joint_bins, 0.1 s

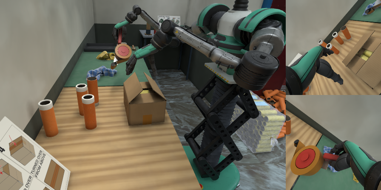R joints 42 44 -7 93 37 -89 12, 566 -408 319, 4 -4 -100, 99 -13 4, 16, tips 15 32 124, 27 62 125, 4 64 125, -13 59 120, -27 60 109. L joints 70 51 -62 114 58 -75 39, 499 127 293, 0 -1 -100, -94 33 0, 96, tips 15 12 123, 21 -101 126, 4 -106 126, -13 -106 122, -28 -104 103. Torso joints 349. Base. Camera 641 912 599, -16 -87 -47, -99 17 4

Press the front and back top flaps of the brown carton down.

128 132 131 124 141 131 103 2 128 128 128 128 127 127 128 128 128 128 128 128 128 128 128 128 128 128 128 128 128 128 255 128 128 128 128 128 128 128 128 128 128 128 128 128 128 128 128 128 128 128
